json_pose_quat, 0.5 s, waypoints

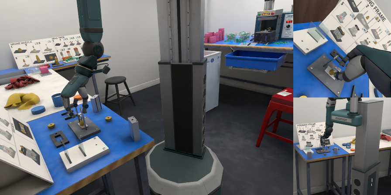R 562 -182 872, 0 -1 -100, 94 -35 0, 14, tips 15 26 125, 15 68 126, 6 44 74. Base. Camera 969 345 1164, -80 -46 -39, -46 88 -10
{"arm": {"position": [0.562, -0.182, 0.872], "rotation": [0.003, 0.823, 0.568, -0.004], "gripper": 0.014, "thumb": [0.015, 0.026, 0.125], "index": [0.015, 0.068, 0.126], "middle": [0.006, 0.044, 0.074]}, "base": [0.000, 0.000, 0.000]}

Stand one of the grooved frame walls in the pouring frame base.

{"arm": {"position": [0.530, -0.198, 0.921], "rotation": [0.121, 0.784, 0.609, -0.010], "gripper": 0.037, "thumb": [0.015, 0.011, 0.125], "index": [0.015, 0.083, 0.126], "middle": [0.006, 0.044, 0.073]}}
